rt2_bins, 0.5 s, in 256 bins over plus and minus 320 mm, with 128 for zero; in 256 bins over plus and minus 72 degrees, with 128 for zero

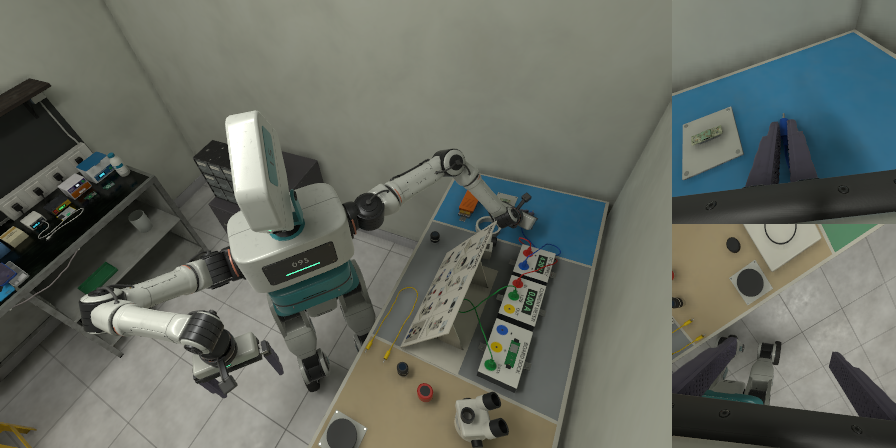R 394 -197 378, 0 0 -100, 0 -100 0, 128. L 21 887 18, -31 72 -62, 92 39 0, 11. Base. Camera 789 44 1229, -66 8 -74, 31 93 -18

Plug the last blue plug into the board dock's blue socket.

0 128 128 128 128 128 128 0 137 124 164 109 135 155 255 128 128 128
